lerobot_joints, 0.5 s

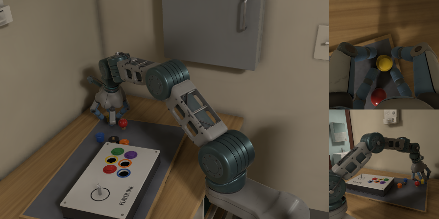R joints 19 8 47 61 9 51 113, 724 -361 42, 27 -25 -93, -84 -54 -9, 46, tips 0 -33 157, 33 0 158, 0 32 157, -33 0 157. Torso joints 534. Base. Camera 77 755 821, 30 -80 -51, -94 -33 -4
{"j1.pos": 19.5, "j2.pos": 7.8, "j3.pos": 47.0, "j4.pos": 60.8, "j5.pos": 9.3, "j6.pos": 51.0, "j7.pos": 112.6, "grip.pos": 29, "thumb_x.pos": 0.0, "thumb_y.pos": -32.6, "thumb_z.pos": 157.3, "index_x.pos": 32.6, "index_y.pos": 0.0, "index_z.pos": 157.6, "middle_x.pos": 0.0, "middle_y.pos": 32.5, "middle_z.pos": 157.0, "ring_x.pos": -32.6, "ring_y.pos": 0.0, "ring_z.pos": 157.0, "t1.pos": 534.1, "forward.pos": 0.0, "left.pos": 0.0, "turn_left.pos": 0.0}

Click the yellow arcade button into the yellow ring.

{"j1.pos": 19.5, "j2.pos": 7.9, "j3.pos": 46.9, "j4.pos": 61.0, "j5.pos": 9.3, "j6.pos": 50.9, "j7.pos": 112.6, "grip.pos": 9, "thumb_x.pos": 0.0, "thumb_y.pos": -23.0, "thumb_z.pos": 156.6, "index_x.pos": 21.5, "index_y.pos": 0.0, "index_z.pos": 155.8, "middle_x.pos": 0.0, "middle_y.pos": 23.0, "middle_z.pos": 156.3, "ring_x.pos": -23.0, "ring_y.pos": 0.0, "ring_z.pos": 156.2, "t1.pos": 534.0, "forward.pos": 0.0, "left.pos": 0.0, "turn_left.pos": 0.0}
